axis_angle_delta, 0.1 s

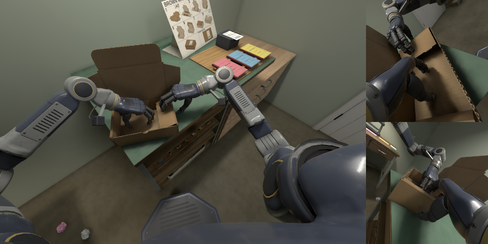R 469 -62 870, 0 56 -83, 1 83 56, 59, tips 15 10 124, 23 84 125, 7 84 126, -10 40 66, -22 39 60. L 458 71 836, 1 -1 -100, -10 100 -1, 62, tips 14 -2 124, 23 -76 125, 6 -84 125, -10 -41 65, -21 -39 59. Base. Head -14 54. Camera 100 -17 1298, 56 -14 -81, -25 -97 0

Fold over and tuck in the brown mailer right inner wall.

right position: 0.1 0.0 -0.7; rotation: -0.99 -0.16 0.00 1.1; gripper: 5.8; thumb: 0.0 0.0 0.0; index: 0.0 -0.1 0.0; middle: 0.0 -0.1 0.0; ring: -0.1 0.0 0.0; little: 0.0 0.0 0.0
left position: -0.1 -0.1 -1.4; rotation: 0.73 0.61 -0.30 0.6; gripper: 6.0; thumb: 0.1 -0.7 0.1; index: 0.1 -0.9 0.1; middle: 0.0 -0.1 0.1; ring: 0.0 0.0 -0.1; little: 0.0 0.0 0.0
base: 0.0 0.0 0.0
head: 0.1 0.0
